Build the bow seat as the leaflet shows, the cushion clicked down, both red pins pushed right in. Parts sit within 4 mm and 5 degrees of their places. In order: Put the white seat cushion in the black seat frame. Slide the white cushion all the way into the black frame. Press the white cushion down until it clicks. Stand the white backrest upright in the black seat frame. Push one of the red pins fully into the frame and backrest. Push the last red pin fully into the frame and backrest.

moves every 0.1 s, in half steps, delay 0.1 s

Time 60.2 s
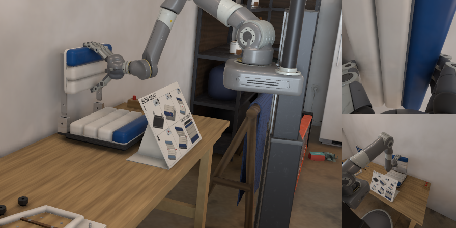C516 R414590735407507537493400503152t500388663i530595674m500595674r470595674e516495725

R502510500
R502510500
R502514500t500542517i500487505m500487505
R502516498
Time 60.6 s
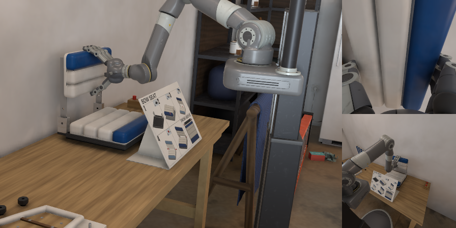C516 R414594736407507537493400503152t500388663i530595674m500595674r470595674e515499726

R502522498
R502530498
R502534500
R502532500
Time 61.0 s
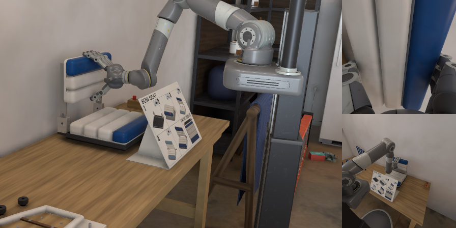C516 R414601735407507537493400503152t500389663i530595674m500596674r470595674e513505727

R502530500
R502528500
R502524500t500543517r500487505
R502516500502500502500
